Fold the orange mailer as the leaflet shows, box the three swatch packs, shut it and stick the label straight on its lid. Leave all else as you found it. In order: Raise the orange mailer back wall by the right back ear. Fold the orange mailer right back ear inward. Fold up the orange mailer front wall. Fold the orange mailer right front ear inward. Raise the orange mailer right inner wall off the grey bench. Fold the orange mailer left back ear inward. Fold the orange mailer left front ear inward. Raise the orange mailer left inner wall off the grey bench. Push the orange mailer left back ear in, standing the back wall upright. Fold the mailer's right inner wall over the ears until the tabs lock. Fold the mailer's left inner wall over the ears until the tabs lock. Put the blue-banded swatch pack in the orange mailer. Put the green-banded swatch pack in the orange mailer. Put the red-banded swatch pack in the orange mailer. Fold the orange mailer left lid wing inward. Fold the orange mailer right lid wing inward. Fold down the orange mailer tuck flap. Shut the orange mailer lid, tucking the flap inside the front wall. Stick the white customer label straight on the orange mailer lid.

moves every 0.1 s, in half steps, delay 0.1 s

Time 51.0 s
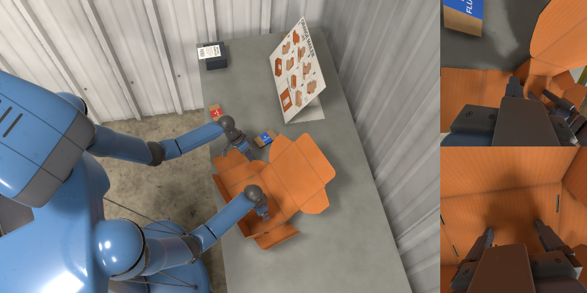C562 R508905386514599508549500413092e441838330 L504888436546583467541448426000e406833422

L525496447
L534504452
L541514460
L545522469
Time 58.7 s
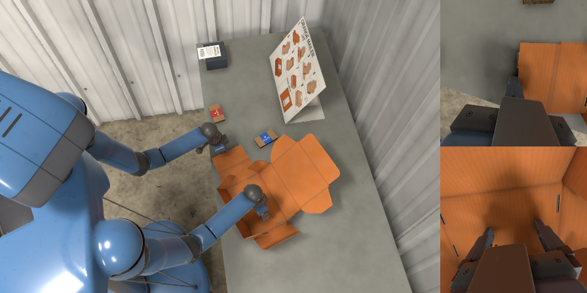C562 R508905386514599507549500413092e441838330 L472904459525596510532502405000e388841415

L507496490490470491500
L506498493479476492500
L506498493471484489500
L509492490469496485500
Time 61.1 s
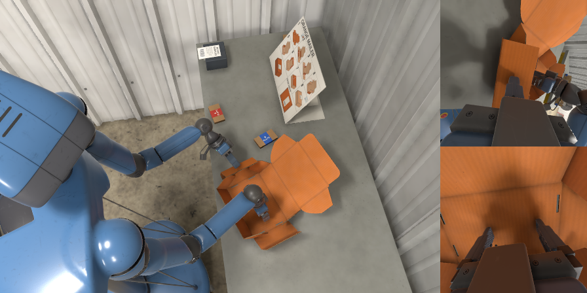C562 R508905386514599508549500413093e441838330 L488881426556568453532430436000e386842414

L533518442
L523520468
L509516492
hold
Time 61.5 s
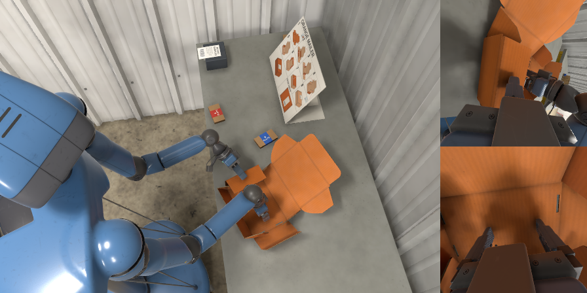C562 R508905386514599508549500413093e441838330 L493881413556568453531430436000e387841412

hold
L503494507504498500500
L502472510512494501510
L499452518519494505507
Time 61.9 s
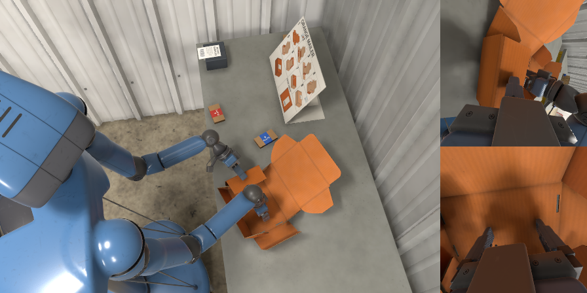C562 R508905386514599508549500413093e441838330 L494881413556568453531429436000e387842412

L492442527523498507513
L493446534526506508500
L495458533526516508513
L504482524522532506500
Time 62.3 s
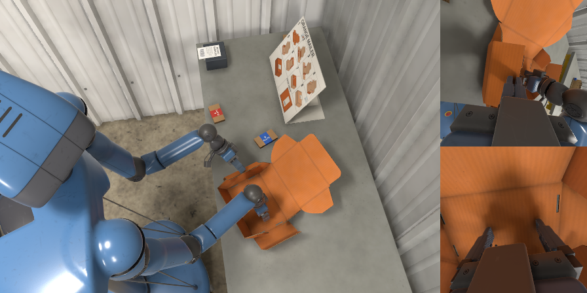C562 R508905386514599508549500413093e441838330 L491868418554577466535443426004e388841411

L515504515521544502515
L519516509518548501500
L518520507516550502510
L517518508516550502500
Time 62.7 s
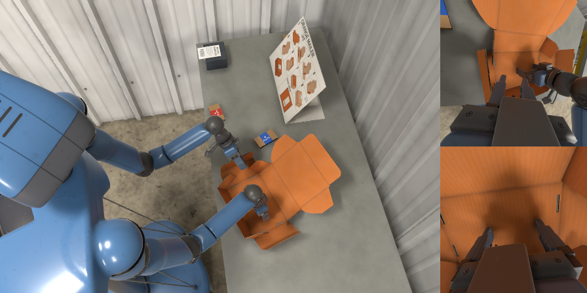C562 R508905386514599508549500413093e441838330 L492866422544583465515455412033e396838415

L517518510517548499509
L517518510517548499500
L516518511518548501510
L516516511518548501500
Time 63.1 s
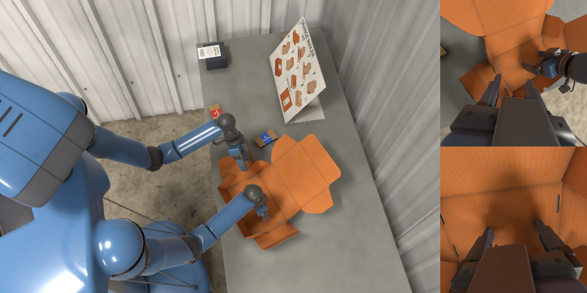C562 R508905386514599507549500413093e441838330 L496870423528588462476468408052e406833418

L515518513518550501509
L514518516515550500500
L513518514515548500510
L515516513518548501500
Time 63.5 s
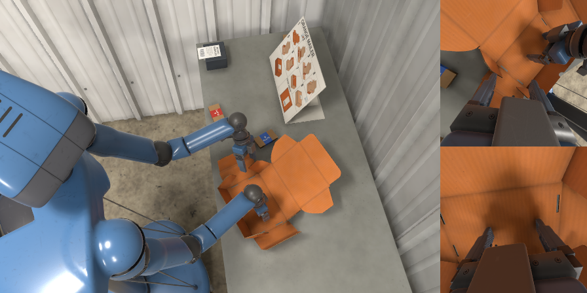C562 R508905386514599507549500413093e441838330 L498874426515593466443480421071e415828420

L515516513518548501509
L515516513517546499500
L515516513515544500504
L511514510513534501500
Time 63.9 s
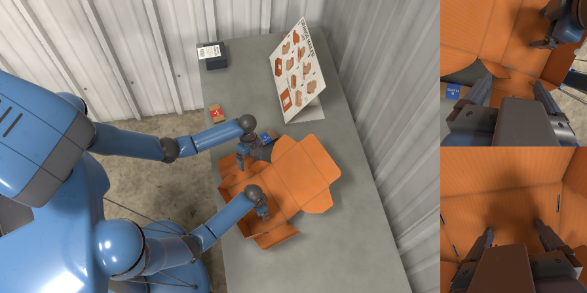C562 R508905386514599507549500413093e441838330 L500876428505596473420487441090e422822420

L508510509509524500500
hold
hold
L503504501500500500500
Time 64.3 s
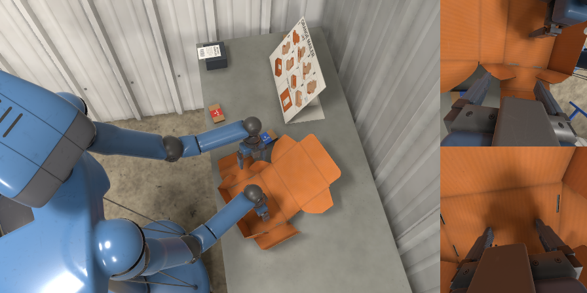C562 R508905386514599508549500413093e441838330 L502878430499598481408492461094e426819420

hold
L505506502
L508516503499500503500
L508526503498500505500
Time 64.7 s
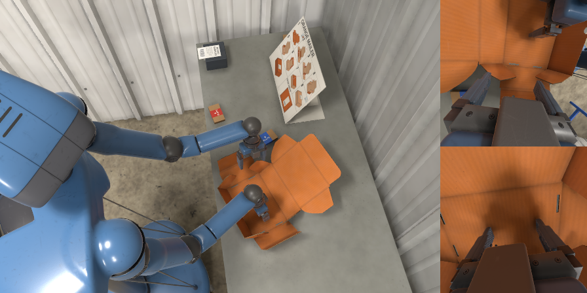C562 R508905386514599508549500413093e441838330 L502879430499598481408492461094e426820420

L505526502496498506500
L504522500496500506500
L495516493499504503500
L483514486500508500500
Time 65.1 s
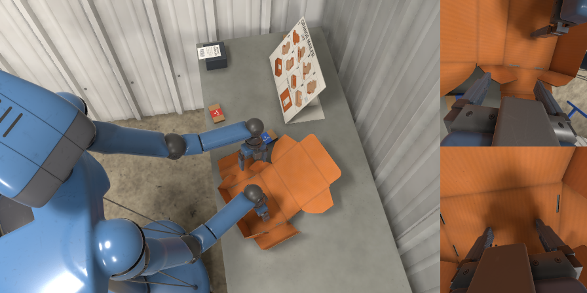C562 R508905386514599508549500413093e441838330 L503883430496598479409488461094e429816421

L474514481500510500500
L471514480500512500500
L471516480499514503500
R498526495 L473518479497514508500
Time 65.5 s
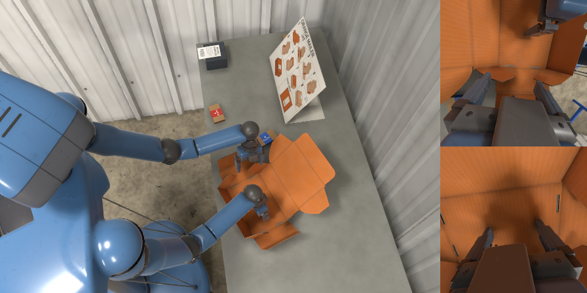C562 R508905386514599508549500413093e441838330 L498882427499598481406493466094e422823418

R499510492495502498500 L476520480498512510500
R500486491497504497500 L478522484496512511500
R503450492498504496500 L483520490
R508416494499504494494 L489520494
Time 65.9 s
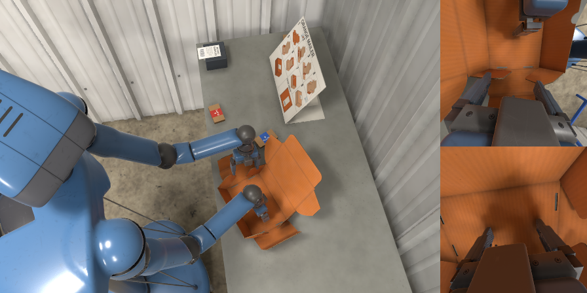C562 R508904385515599507548499412094e440838329 L494883423496598481404491475093e419826416

R511408484504506494500
R517412473509506496475
R526428454515504495500
R533444435522504495475
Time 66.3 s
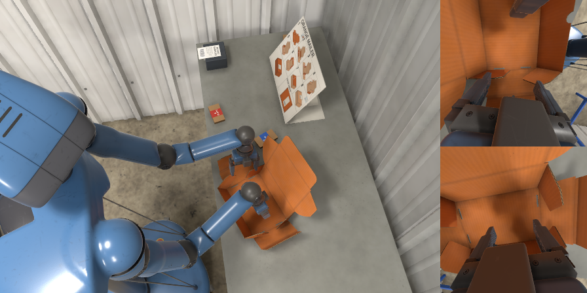C562 R510884382519598510544500410074e438840326 L493883422495598480403491476093e418826416

R535458426526504495500
R535462426528502494476
R534466428526502495500
R531472436523502497489
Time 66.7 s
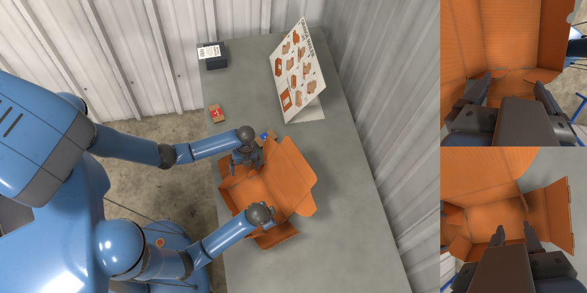C562 R516873366524593528543516411035e434842317 L493883422495598480403490476093e419826416

R523480453516502497500
R518488470510502498500
R511496486504500498500
hold
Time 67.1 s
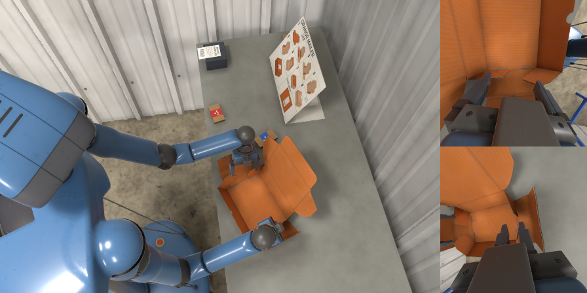C562 R521868355527588540542526413024e433843312 L493883422495598480403490476093e419826416

R503502503500500500500
hold
R504504500
R511504484503500503500
R520504465511502504497
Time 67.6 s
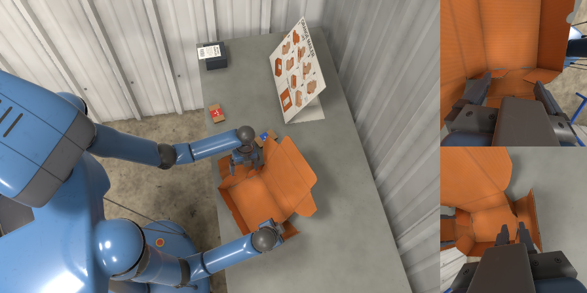C562 R522867354527587541542527414024e433843312 L493883422495598480403490476093e419826416

R531506442515502504500
R538512428520502506500
R536530434525500511500
R527550451527500517510
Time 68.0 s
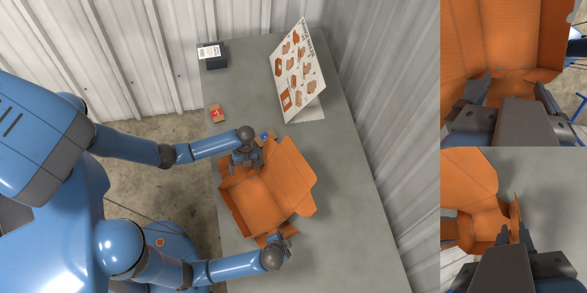C562 R526868344525584548541536416024e436842308 L493883422495598480403491477093e419826416

R511564484527496521506
R496566517523494523527
R484554544517492523500
R476538561514490522534
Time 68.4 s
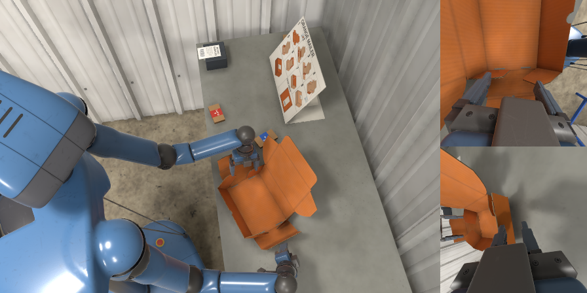C562 R529881338511573567535560428034e444840305 L493883422495598480403490476093e418826416

R473528569508488518500
R474526570503488516540
R476518570501490513530
R482508567498494510517
